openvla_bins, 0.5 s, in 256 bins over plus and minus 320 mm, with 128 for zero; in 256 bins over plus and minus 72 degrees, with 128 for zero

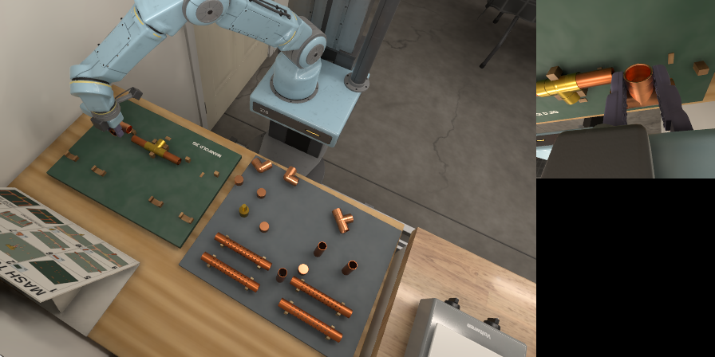R -419 -131 956, -7 46 88, -88 -45 17, 26. Base. Camera 883, 7 -47 -88

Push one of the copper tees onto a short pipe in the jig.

126 133 138 128 128 128 0 128 128 128
